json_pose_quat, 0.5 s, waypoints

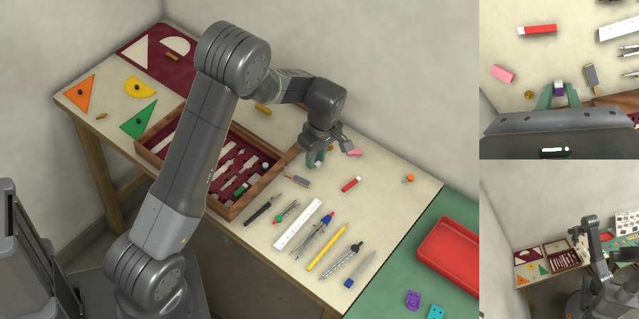R 517 270 19, 0 0 -100, -91 -42 0, 28. Base. Camera 109 -518 1148, 16 59 -79, 97 -25 0
{"arm": {"position": [0.517, 0.270, 0.019], "rotation": [0.001, 0.843, -0.537, 0.000], "gripper": 0.028}, "base": [0.000, 0.000, 0.000]}

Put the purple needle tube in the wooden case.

{"arm": {"position": [0.514, 0.268, 0.031], "rotation": [0.004, 0.847, -0.532, 0.000], "gripper": 0.000}}
